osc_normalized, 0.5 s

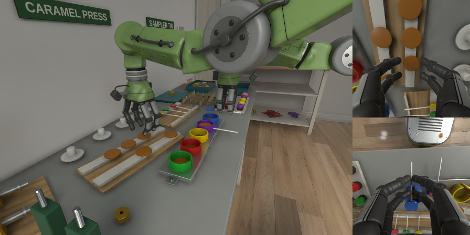R 402 -158 66, 0 -1 -100, -10 100 -1, 0, tips 18 -8 147, 18 9 147, -18 8 146, -18 -8 146. L 597 75 51, 0 0 -100, 99 -11 0, 41, tips 18 28 146, 18 -29 146, -18 -29 146, -18 29 146. Base. Camera 226 461 298, 49 -78 -39, -85 -52 -3

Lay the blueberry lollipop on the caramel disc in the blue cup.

[-0.035, 0.015, -0.086, 0.001, 0.005, 0.014, 1.00, 0.000, 0.000, 0.000, 0.000, 0.000, 0.000, 0.000, 0.000, 0.000, 0.000, 0.000, 0.000, 0.004, 0.000, -0.004, 0.000, 0.000, 0.000, 0.34, 0.000, 0.000, 0.000, 0.000, 0.000, 0.000, 0.000, 0.000, 0.000, 0.000, 0.000, 0.000, 0.000, 0.000, 0.000]
